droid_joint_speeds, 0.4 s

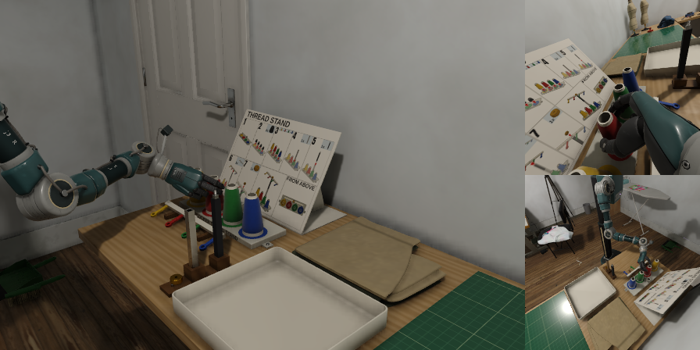R joints 13 18 -6 80 -41 -71 144, 594 -416 880, 75 -29 -59, -37 -93 -1, 49, tips 15 15 124, 23 79 125, 7 79 125, -10 40 65, -22 40 57. Torso joints 806. Base. Camera -473 -1095 1384, 84 41 -35, 43 -90 -2

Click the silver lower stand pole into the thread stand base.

[-0.19, 0.00, 0.03, 0.30, 0.00, -0.11, -0.06, 0.49, 0.000, 0.000, 0.000, 0.000, 0.000, 0.000, 0.000, 0.000, 0.000, 0.000, -0.001, 0.003, 0.000, -0.001, 0.003, 0.000, 0.000, 0.000, 0.000]
